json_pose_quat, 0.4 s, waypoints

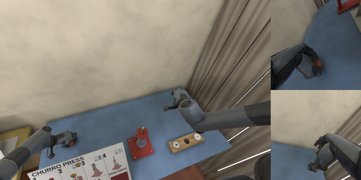R 522 -304 1133, 33 -7 -94, 88 -34 33, 67, tips 17 5 123, 27 88 125, 6 88 125, -13 40 67. L 505 365 833, 1 -1 -100, -70 72 -1, 35, tips 17 -20 123, 26 -71 124, 6 -72 124, -13 -40 63. Base. Camera 129 -13 1696, 67 -11 -74, -17 -99 0
{"right": {"position": [0.522, -0.304, 1.133], "rotation": [0.124, 0.809, 0.563, 0.117], "gripper": 0.067, "thumb": [0.017, 0.005, 0.123], "index": [0.027, 0.088, 0.125], "middle": [0.006, 0.088, 0.125], "ring": [-0.013, 0.040, 0.067]}, "left": {"position": [0.505, 0.365, 0.833], "rotation": [0.003, -0.375, 0.927, -0.005], "gripper": 0.035, "thumb": [0.017, -0.020, 0.123], "index": [0.026, -0.071, 0.124], "middle": [0.006, -0.072, 0.124], "ring": [-0.013, -0.040, 0.063]}, "base": [0.000, 0.000, 0.000]}

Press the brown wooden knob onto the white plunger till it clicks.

{"right": {"position": [0.522, -0.304, 1.134], "thumb": [0.016, 0.005, 0.123], "index": [0.027, 0.089, 0.125]}, "left": {"position": [0.505, 0.365, 0.842], "gripper": 0.021, "thumb": [0.019, -0.039, 0.119], "index": [0.025, -0.060, 0.122], "middle": [0.006, -0.061, 0.121], "ring": [-0.013, -0.040, 0.059]}}
